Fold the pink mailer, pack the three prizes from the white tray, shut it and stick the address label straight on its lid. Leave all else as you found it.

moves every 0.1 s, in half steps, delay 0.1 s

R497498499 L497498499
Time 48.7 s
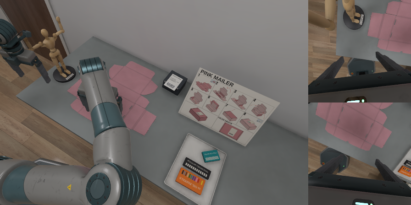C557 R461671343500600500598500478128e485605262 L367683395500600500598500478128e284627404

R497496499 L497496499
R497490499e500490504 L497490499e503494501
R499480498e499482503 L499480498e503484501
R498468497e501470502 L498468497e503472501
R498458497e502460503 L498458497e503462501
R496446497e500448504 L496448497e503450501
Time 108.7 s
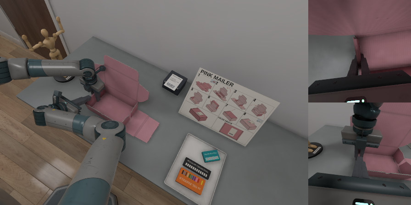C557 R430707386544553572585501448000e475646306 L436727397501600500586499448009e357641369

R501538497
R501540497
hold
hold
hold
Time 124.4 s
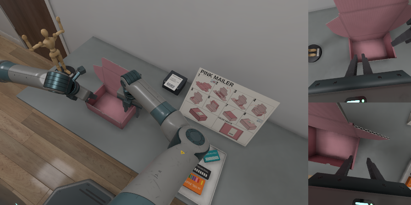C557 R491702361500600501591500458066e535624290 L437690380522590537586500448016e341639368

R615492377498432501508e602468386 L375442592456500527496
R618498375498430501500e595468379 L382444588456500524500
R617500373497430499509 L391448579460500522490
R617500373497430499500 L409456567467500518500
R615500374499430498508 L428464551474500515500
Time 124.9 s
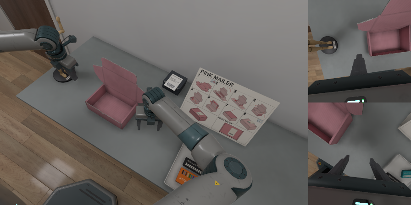C557 R515701335500600500600500507083e558616263 L412679400505600507585500448000e327619374

R617502373500430500500 L452476533
R616502376500430500505 L474486515492500507500
R615508374498430501500e543462367
R616514376498430501500e534460371
R616524379500432500500
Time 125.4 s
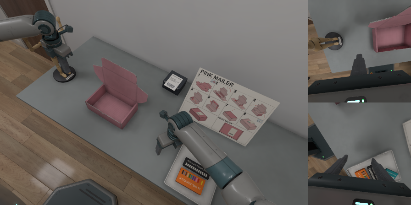C557 R536702313500600500588500548096e567610240 L406676404501600500585500448000e326616374

R612530381500432500500
R604534387499436498500
R597534394499442498500
R579530412499452498500
R562524431500462500500
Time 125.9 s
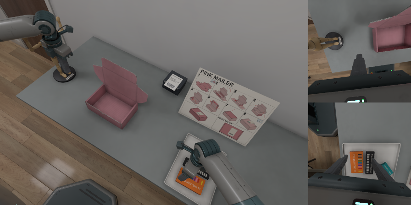C557 R559708290500600500557501582096e571604214 L406676404500600500585500448000e326616375

R540514457500474500500
R522508474
R509502488
hold
hold
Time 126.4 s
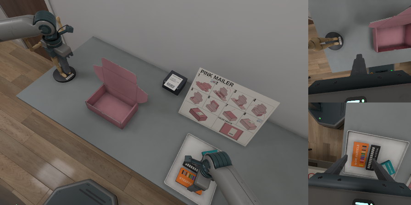C557 R564710284499600500547501588096e570603209 L406677404500600500585500448000e326616375

hold
hold
hold
R496498497 L497498499
R496496497 L496498500
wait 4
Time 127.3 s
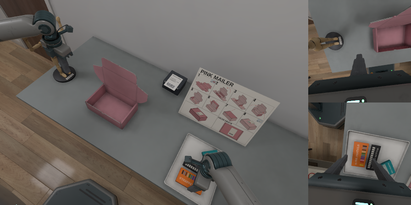C557 R564710284500600499547501588096e570603209 L406676404500600500585500448000e326616374

R493518488497500502500
R487536477493500504492
R482552467488500507500
R483556466488502507500
R487550473
R491540484e498516522
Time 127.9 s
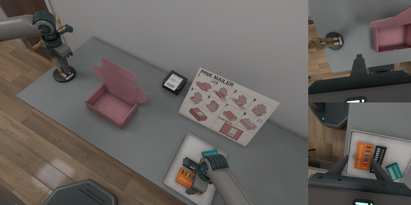C557 R562717280497600494547506588088e570606210 L406676404500600500585500448000e326616375

R494528494498500501500
R496520497
R497512495
R495506491
R493504488
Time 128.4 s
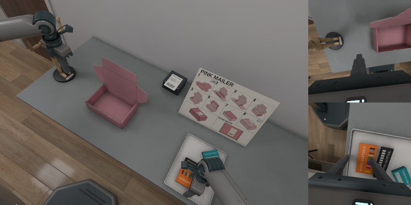C557 R561723278496600493548509587088e570608212 L406676404500600500585500448000e326616375

R492502486
R492496486
R495490491
R503486505502500499500
R510484522507500496497
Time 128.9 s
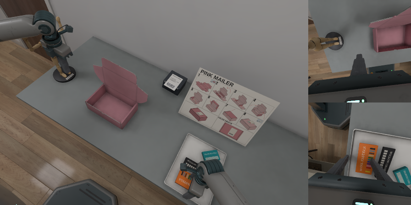C557 R560723277496600493548508588088e570608211 L406677404500600500585500448000e326616375

R515484531510500494497
R516484532512500493500
R514488524510500494500
R508492514
hold
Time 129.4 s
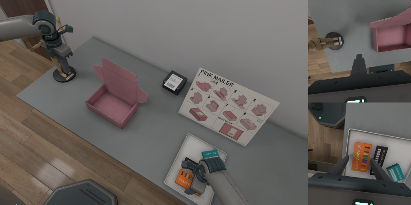C557 R563720282499600499548501588085e570607210 L406676404500600500585500448000e326616375

hold
hold
hold
R497504499500500500497
R498512497500500500497
R498524497
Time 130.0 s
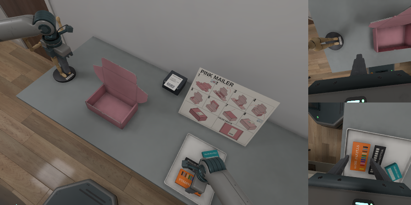C557 R564720282500600500548500588082e570607210 L406676404500600500585500448000e326616375

R498532497
R497534499
R499530498
hold
hold
